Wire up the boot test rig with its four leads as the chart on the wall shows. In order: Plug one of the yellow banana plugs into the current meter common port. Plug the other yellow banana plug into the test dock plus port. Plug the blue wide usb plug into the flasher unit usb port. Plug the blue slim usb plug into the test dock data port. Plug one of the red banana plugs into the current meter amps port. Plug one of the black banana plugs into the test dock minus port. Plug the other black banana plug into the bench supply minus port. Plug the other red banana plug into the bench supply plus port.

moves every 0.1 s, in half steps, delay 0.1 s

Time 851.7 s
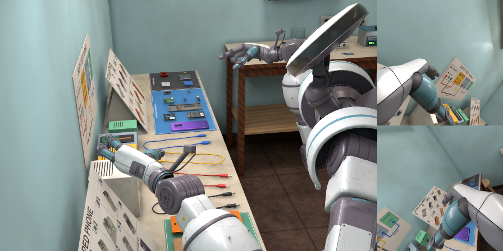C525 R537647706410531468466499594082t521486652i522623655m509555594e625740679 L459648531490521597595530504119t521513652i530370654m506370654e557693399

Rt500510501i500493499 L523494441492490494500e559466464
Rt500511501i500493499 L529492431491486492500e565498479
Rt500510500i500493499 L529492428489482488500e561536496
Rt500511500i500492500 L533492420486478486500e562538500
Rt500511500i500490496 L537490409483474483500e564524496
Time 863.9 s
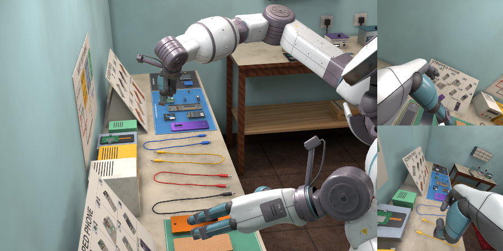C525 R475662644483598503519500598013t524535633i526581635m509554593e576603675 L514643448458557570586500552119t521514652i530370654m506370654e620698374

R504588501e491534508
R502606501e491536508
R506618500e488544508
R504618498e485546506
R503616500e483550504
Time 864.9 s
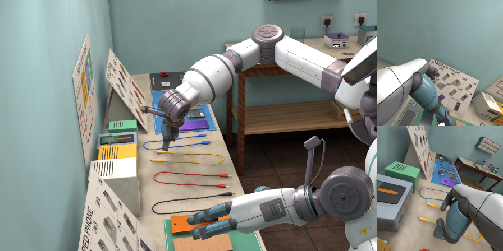C525 R475708644483599503519500598013t524535633i526581635m509554593e569622676 L514643448458557570586500552119t521514652i530370654m506370654e620698374

R498502499
R500502500
hold
hold
hold
R493514502t500503500i500497500
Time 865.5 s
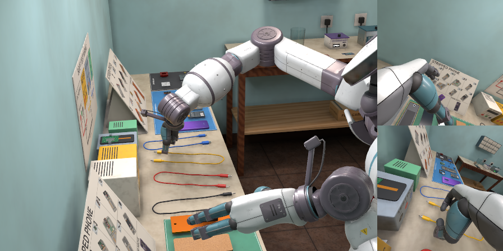C525 R475710644483599503519500598013t524535633i526581635m509554593e569623676 L514643448458557570586500552119t521514652i530370654m506370654e620698374

R486530504t500504500i500495500
R482546506500502500500t500504500e482514487
R485548506t500499500i500499500e481518489
R489546504t501504498i501495498m500500498e486518491
R495538503t500498500i500499500m499500500
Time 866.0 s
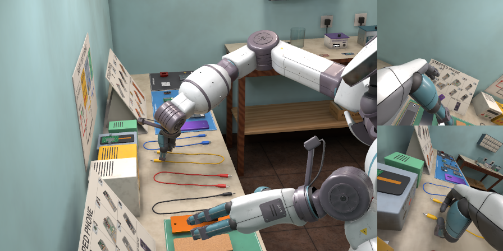C525 R471718645483599503520500598007t524538633i526577635m509554593e566626674 L514643448458557570586500552119t521514652i530370654m506370654e620698374

R499532502t500502500i500500501m500500501
R500524500i500502501m500500501
R500512500
R500504500
hold
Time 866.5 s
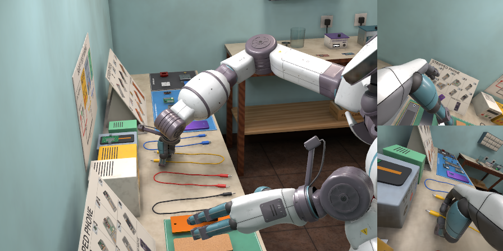C525 R471724645483598503520500598005t524540633i527576635m509554593e564630674 L514643448458557570586500552119t521514652i530370654m506370654e620698374

hold
Rt500503500i500497500
Rt500505500i500495500
hold
Ri501495500
Rt500502500i501495500
Rt500502501
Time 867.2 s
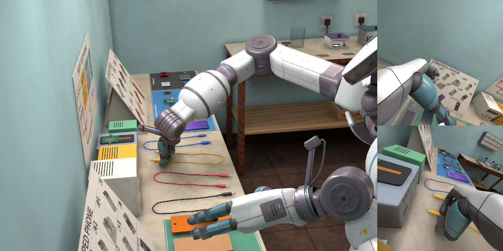C525 R471724645483598503520500598000t524545633i527571635m509554593e564630674 L514642448458557570586500552119t521514652i530370654m506370654e620698374

Rt500503501i500496501
Rt500502498i500497498
Rt501508496i502491495m500500497
Rt500506497i501493496m500500496
Rt500503499i500497499
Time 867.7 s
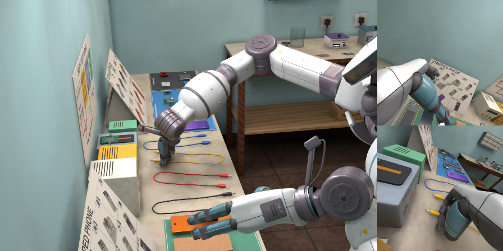C525 R471724645483598503520500598000t524547632i528566634m509554591e564630674 L514643448458557570586500552119t521514652i530370654m506370654e620698374

Rm500500498
hold
hold
R501484498
R502466494
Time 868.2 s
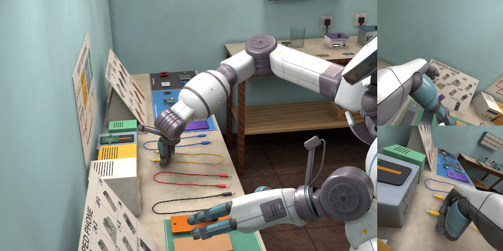C525 R471724645483598503520500598000t524546632i528567635m509554588e564630674 L514642448458557570586500552119t521514652i530370654m506370654e620698374

R508448475500492500500
R517444454500482497500m500500499e508464499
R526448435500474494500m500500498e508464499
R526458425499470492500m500500497e504468495
R521474419498476493500m500500497e492480488
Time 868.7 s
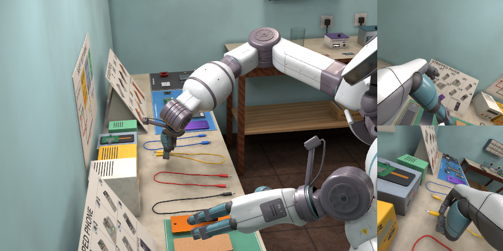C525 R475712635485599501507500600000t524546632i528567635m509555587e566624674 L514642448458557570586500552119t521514652i530370654m506370654e620698374

R513486419498482496500e478488476
R498502441e475498477
R486518470500496497500m500500499e474504475
R482516490m500500498e483508486
R488510498498500499500e492504494
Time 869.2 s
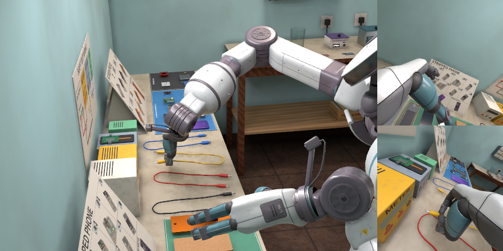C525 R476712621488599499496500600000t524546632i528567635m509555584e562621669 L514643448458557570586500552119t521514652i530370654m506370654e620698374

hold
R500502500
hold
hold
hold
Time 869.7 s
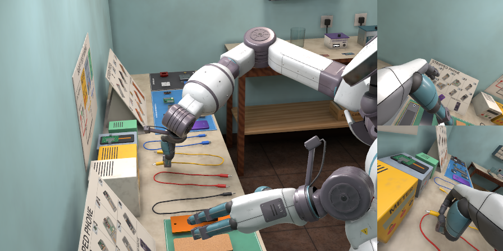C525 R475712621488599499496501600000t524546632i528567635m509555583e561622668 L514642448457557570586500552119t521514652i530370654m506370654e620698374

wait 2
R486502501500506500500m500500499
R472506500500510500500
R460508498500516500500
R457508498500516500500t501502499
R462504499502512501500
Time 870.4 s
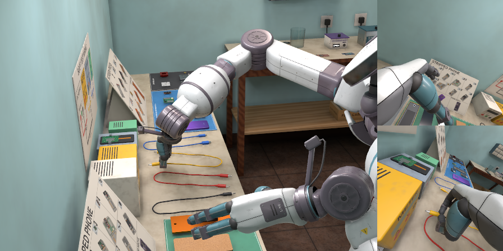C525 R470713621488599499502501600000t524546632i528567635m509555582e558623665 L514642448457557570586500552119t521514652i530370654m506370654e620698374

R472502500t501503499
R481500497
R487500497t500502499e494498492
R491500498e497496495
R494500500e498496496
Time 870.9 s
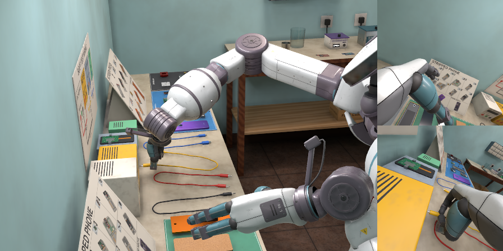C525 R463714620488599500507500600000t524546632i528567635m509555582e553625660 L514642448458557570586500552119t521514652i530370654m506370654e620698374

R494500500e497500497
R493500499e498496496
R493498499e495500496
R493498499e497500497
R494500500t501503499
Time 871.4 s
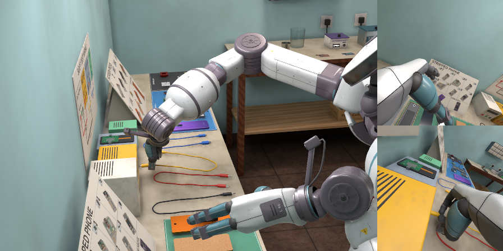C525 R462714620488599501507500600000t523546632i528567635m509555582e552625659 L514642448458557570586500552119t521514652i530370654m506370654e620698374

hold
Rt502504499i501496498m500501498
hold
Rt502505498i501495498m500501498
R494500498t502506498i501494497
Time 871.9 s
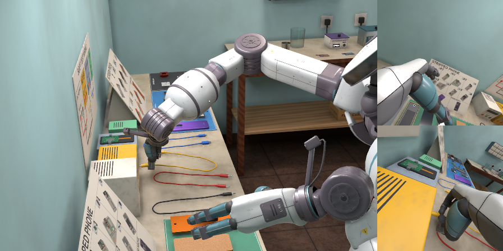C525 R462714621488599501507500600000t523547633i528567635m509555581e552625659 L514642448458557570586500552119t521514652i530370654m506370654e620698374

R491500498m500500499
R487500497m500500499
R487500497
R487500494
R485500496
